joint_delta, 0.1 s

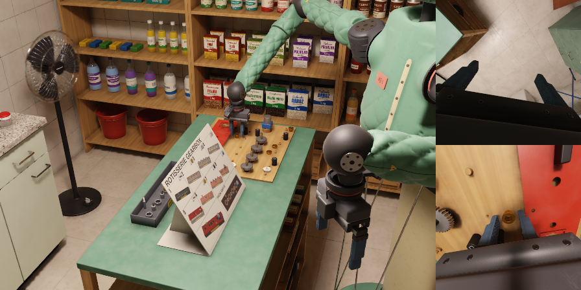R joints 69 97 -110 113 -106 52 -31, 420 -674 32, 0 0 -100, 80 -61 0, 37. L joints 116 76 -105 102 98 -98 25, 694 579 487, 0 0 -100, 0 100 0, 110. Torso joints 889. Base. Camera 1138 1199 1135, -27 -82 -50, -94 33 -3

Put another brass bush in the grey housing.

R500499500499501501500463 L500500500499500500500500 B500500500
